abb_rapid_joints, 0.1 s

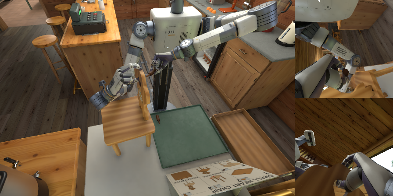R joints 30 22 20 86 146 -93 -47, 457 -280 527, -15 99 -2, -1 1 100, 45, tips 15 16 124, 23 75 125, 5 76 125, -10 38 59, -21 40 53. L joints 118 11 -113 128 23 -6 21, 299 -177 402, 43 -63 -64, 82 57 -1, 6, tips 15 -34 124, 15 -64 125, 6 -45 62, -10 -43 56, -22 -42 51. Torso joints 818. Base. Camera 937 -315 916, -65 10 -76, 16 99 -1
T_ROB_R: MoveAbsJ [29.9,21.7,19.6,86.3,145.8,-93.3,-46.8], vmax, fine, tool0;
T_ROB_R: g_MoveTo 44.9;
T_ROB_R: Set_thumb [15.3,15.5,124.4];
T_ROB_R: Set_index [23.1,75.3,125.2];
T_ROB_R: Set_middle [5.5,75.5,124.9];
T_ROB_R: Set_ring [-9.6,37.8,58.7];
T_ROB_R: Set_little [-21.4,39.7,52.6];
T_ROB_L: MoveAbsJ [118.2,11.0,-113.2,127.6,23.5,-6.2,21.0], vmax, fine, tool0;
T_ROB_L: g_MoveTo 5.7;
T_ROB_L: Set_thumb [14.7,-33.6,123.9];
T_ROB_L: Set_index [15.1,-63.8,124.9];
T_ROB_L: Set_middle [6.5,-44.6,62.4];
T_ROB_L: Set_ring [-10.4,-42.7,55.8];
T_ROB_L: Set_little [-22.1,-42.1,51.0];
Set_torso [818.1];
Set_base [0.0,0.0,0.0];

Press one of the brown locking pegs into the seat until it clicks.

T_ROB_R: MoveAbsJ [28.1,20.8,20.0,84.6,145.4,-96.2,-49.2], vmax, fine, tool0;
T_ROB_R: g_MoveTo 30.4;
T_ROB_R: Set_thumb [18.4,53.5,112.9];
T_ROB_R: Set_index [21.6,56.8,121.1];
T_ROB_R: Set_middle [5.3,59.1,119.8];
T_ROB_R: Set_ring [-9.7,37.7,58.7];
T_ROB_R: Set_little [-21.2,39.8,52.4];
T_ROB_L: MoveAbsJ [118.2,11.0,-113.2,127.7,23.5,-6.3,21.0], vmax, fine, tool0;
T_ROB_L: g_MoveTo 0.0;
T_ROB_L: Set_thumb [19.1,-66.5,107.6];
T_ROB_L: Set_index [22.1,-29.8,107.9];
T_ROB_L: Set_middle [6.5,-44.7,62.5];
T_ROB_L: Set_ring [-10.6,-42.9,55.5];
T_ROB_L: Set_little [-21.4,-41.2,51.6];
Set_base [0.0,0.1,0.0];
